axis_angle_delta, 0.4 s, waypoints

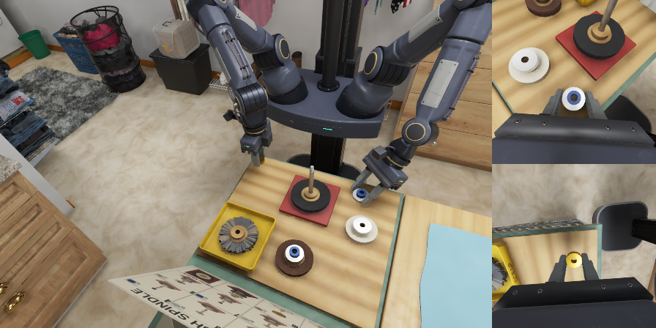R 458 -81 70, 0 0 -100, -100 0 0, 29. L 450 232 29, 40 -41 -82, -71 -70 0, 45. Base. Camera 1016 240 752, -56 -38 -74, -44 89 -12

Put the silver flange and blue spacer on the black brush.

right position: 0.0 0.0 0.0; gripper: 0.1
left position: 2.9 -5.7 13.4; gripper: 3.4
base: 0.0 0.0 0.0
